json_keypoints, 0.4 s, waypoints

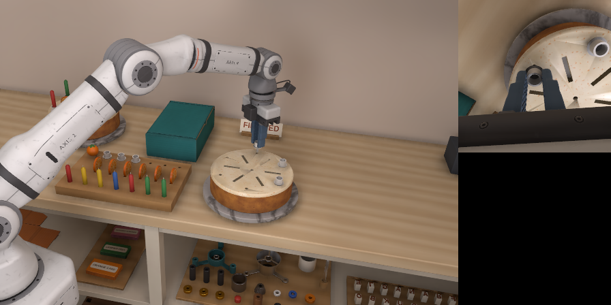R 671 -333 119, -1 0 -100, -55 -83 0, 18. Base. Camera -398 -674 752, 80 32 -52, 39 -92 4
{"arm": {"points": [672.3, -333.3, 238.9, 681.7, -317.1, 118.9, 660.9, -348.6, 118.9]}, "base": [0.0, 0.0, 0.000]}

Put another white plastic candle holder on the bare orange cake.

{"arm": {"points": [672.4, -333.3, 221.0, 677.1, -324.6, 101.0, 666.0, -341.2, 101.0]}}
